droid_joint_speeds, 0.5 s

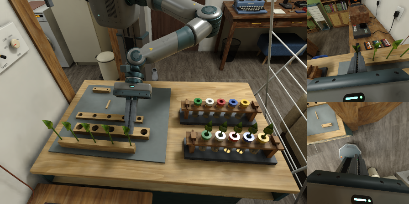R joints 127 38 -86 128 130 -93 92, 373 -141 1259, 0 0 -100, 0 -100 0, 4. L joints 76 68 -88 106 29 -58 -102, 738 502 1008, 77 24 -59, 31 -95 1, 3. Torso joints 749. Base. Camera 998 744 1485, -62 -33 -71, -43 90 -5

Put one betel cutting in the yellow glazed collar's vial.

[0.00, 0.00, 0.00, 0.00, 0.00, 0.00, 0.00, 0.95, -0.01, 0.00, 0.00, 0.00, -0.03, 0.01, 0.02, 0.95, 0.000, 0.000, 0.000, 0.000]
